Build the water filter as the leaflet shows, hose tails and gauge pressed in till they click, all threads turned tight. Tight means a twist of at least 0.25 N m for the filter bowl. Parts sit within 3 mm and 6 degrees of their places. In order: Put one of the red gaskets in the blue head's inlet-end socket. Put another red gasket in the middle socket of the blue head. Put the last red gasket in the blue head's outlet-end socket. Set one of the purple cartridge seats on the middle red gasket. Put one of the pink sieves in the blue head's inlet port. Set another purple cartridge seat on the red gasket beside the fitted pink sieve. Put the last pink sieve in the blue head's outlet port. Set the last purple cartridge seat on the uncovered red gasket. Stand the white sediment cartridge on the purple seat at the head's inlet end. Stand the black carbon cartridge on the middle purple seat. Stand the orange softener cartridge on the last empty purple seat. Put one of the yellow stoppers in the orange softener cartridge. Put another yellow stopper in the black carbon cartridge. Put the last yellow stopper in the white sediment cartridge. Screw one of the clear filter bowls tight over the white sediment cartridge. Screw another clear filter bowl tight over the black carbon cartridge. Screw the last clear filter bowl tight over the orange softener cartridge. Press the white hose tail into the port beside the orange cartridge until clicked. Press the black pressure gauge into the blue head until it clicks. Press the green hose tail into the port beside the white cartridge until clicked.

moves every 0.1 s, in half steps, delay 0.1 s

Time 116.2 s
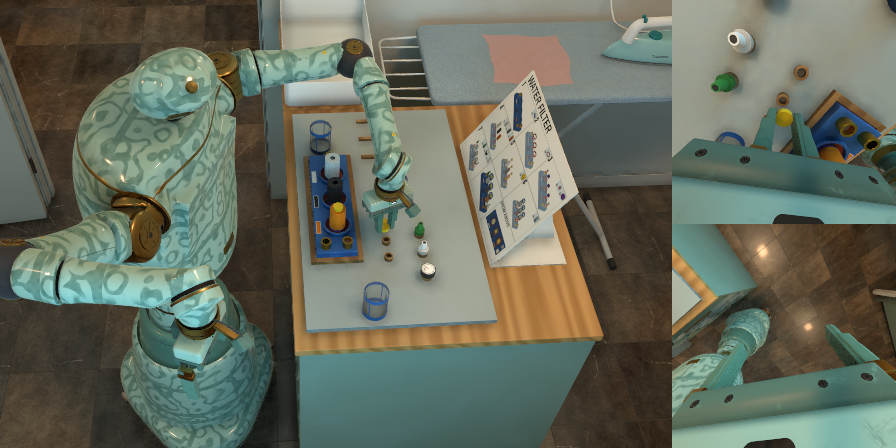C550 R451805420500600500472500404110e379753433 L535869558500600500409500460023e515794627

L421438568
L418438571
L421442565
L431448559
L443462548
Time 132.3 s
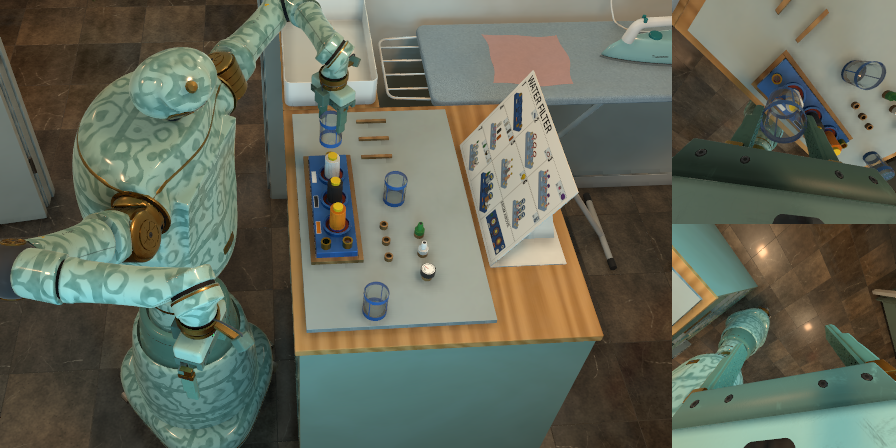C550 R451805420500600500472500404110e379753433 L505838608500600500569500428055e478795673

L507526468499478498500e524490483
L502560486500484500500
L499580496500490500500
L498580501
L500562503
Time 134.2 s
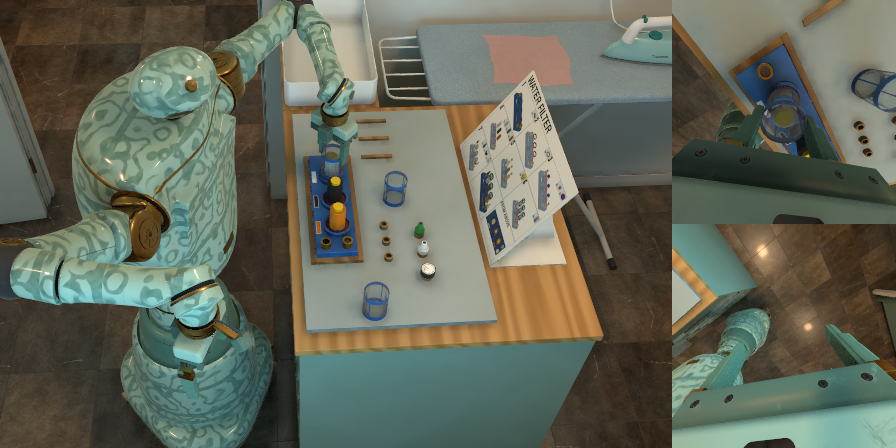C550 R451805420500600500472500404110e379753433 L506861603500600500578500438056e481799671

L498512501
L500498500
hold
hold
hold
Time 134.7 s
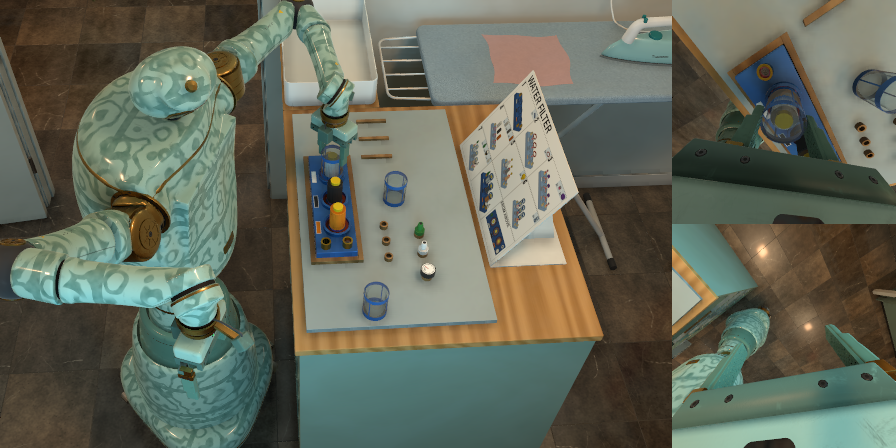C550 R450805420500600500472500404110e379753432 L506861603500600500578500438055e481799671

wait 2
L500498500500550500500
L500498500498598501500
L498500501498620501500
L500500503498622501500
L500500503500624500500
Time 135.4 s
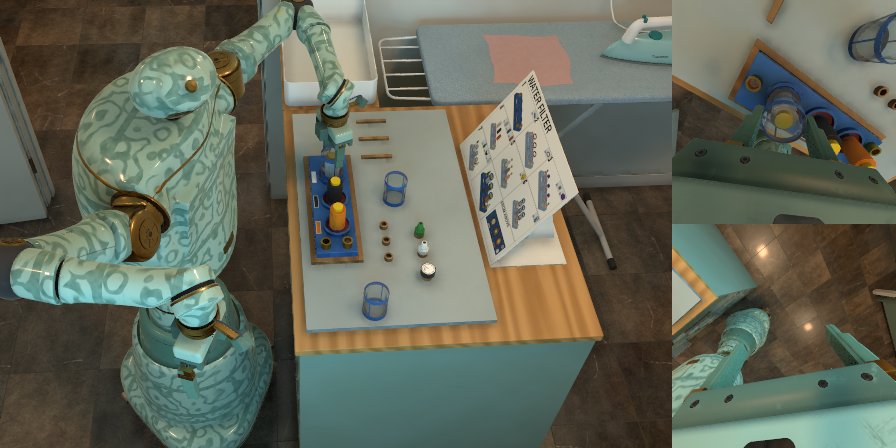C550 R451805420500600500472500404110e379753433 L506861603500600500522500402055e481800672

L500500503500622500500
L500500503500620500500
L502500503498620501500
L502500503498622501500
L502500503498622501500e500496500
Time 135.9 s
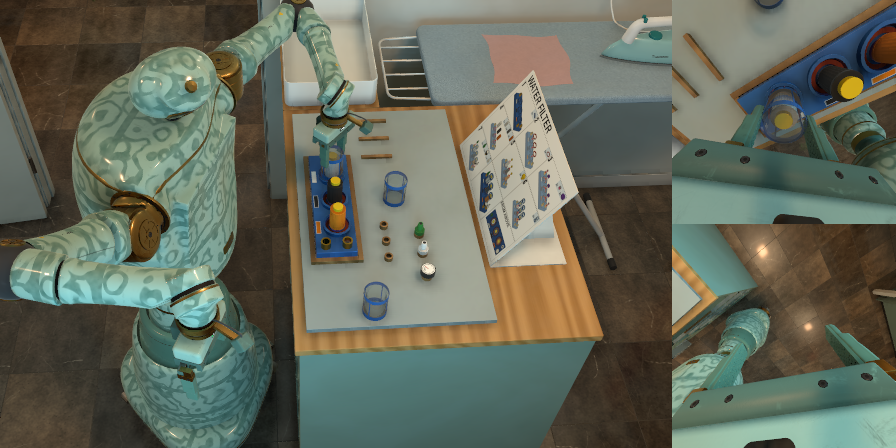C550 R450805420500600500472500404110e379753432 L506861603500600500422500437055e482802671

L502500503500624500500
L502500503500620500500
L502500503500622500500
L502500503501622502500
L502500503501622502500
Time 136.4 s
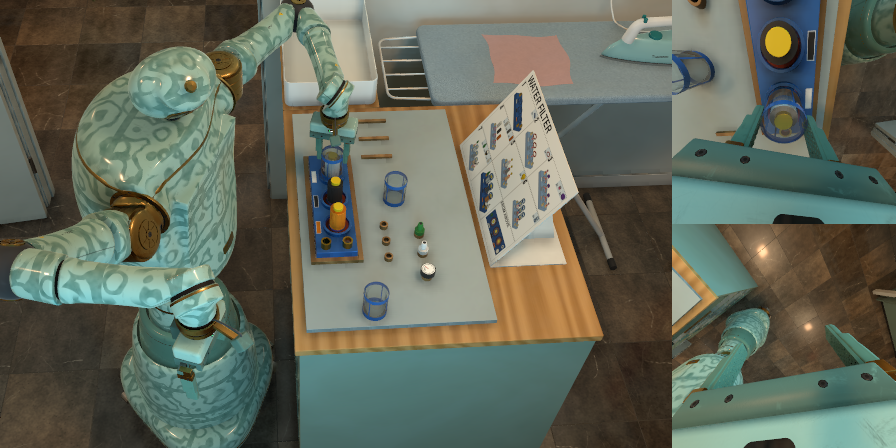C550 R450805420500600500472500404110e379753433 L506861603500600500409500542055e482802671

L502500503500620500500
L502500503500622500500
L503500500500622500500
L503500500500620500500
L503500500500622500500
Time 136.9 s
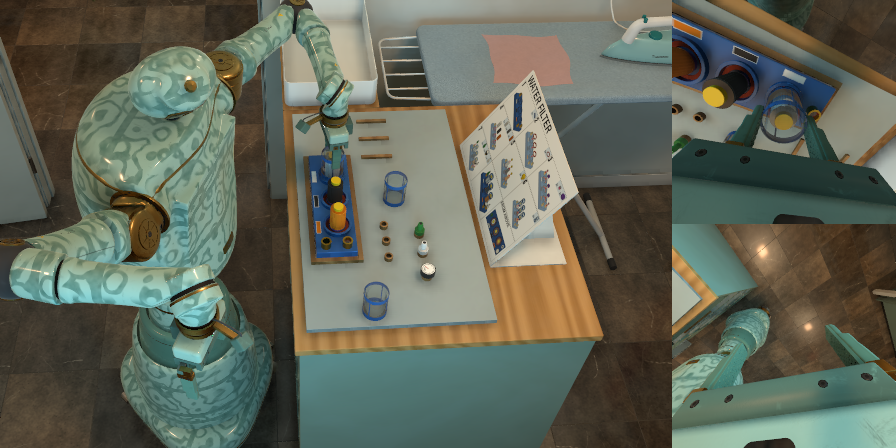C550 R450805420500600500472500404110e379753433 L506862603500600500486501599055e481803672

L503500500502622499500e502498499
L503500500502622499500
L503500500500622500500
L502500499500618500500
L502500499500596500500
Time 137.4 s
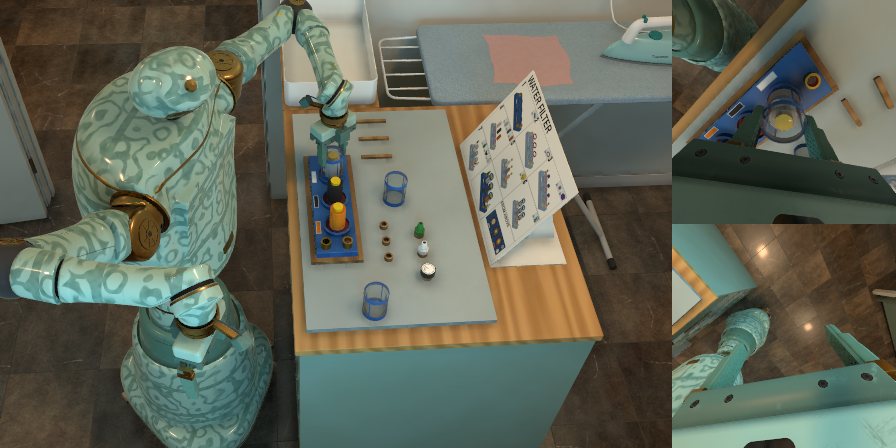C550 R450805420500600500472500404110e379753433 L506862604500600499588500547055e481804672

L502500499500568500510
L502500499500536500508
L499500498500514500500
hold
L498500501500492500500
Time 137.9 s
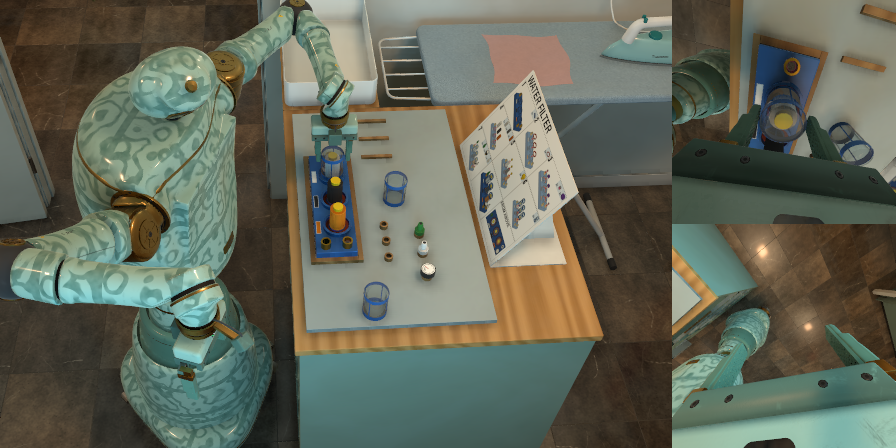C550 R451805420500600500472500404110e379753433 L506862603500600499600500505063e481804672

L500498500500450500500
L500498500500404500500
L500498500502382499500
L500500500502378499500
L500500500500376500500e503490498
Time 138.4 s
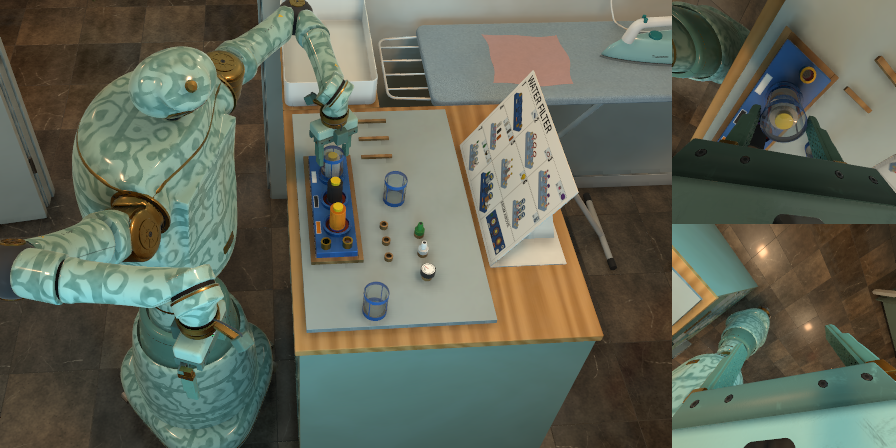C550 R451805420500600500472500404110e379753433 L506862603501600500574500567063e481804671

L500498500500378500500
L500498500502378499500
L498500501502378499500
L498500501500378500500
L500498500500378500500
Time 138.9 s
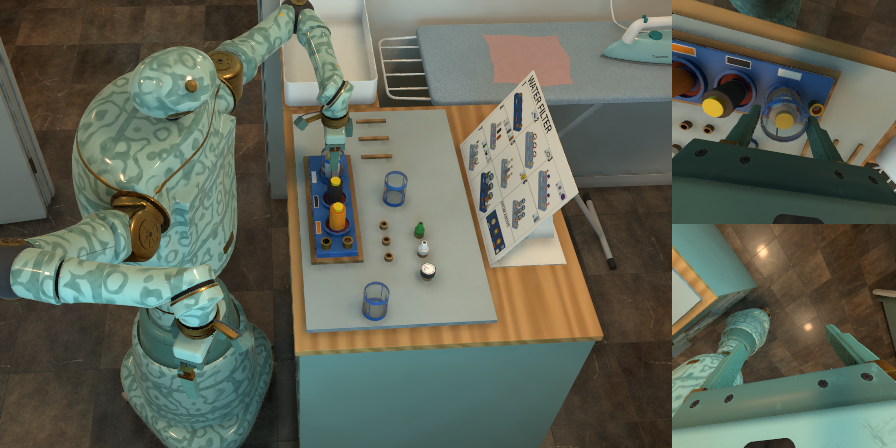C550 R451805420500600500472500404110e379753433 L506862603500600500472500596063e481803671

L500498500502376499500
L500498500502378499500
L500498500500378500500
L500500500500378500500
L498500501500378500500
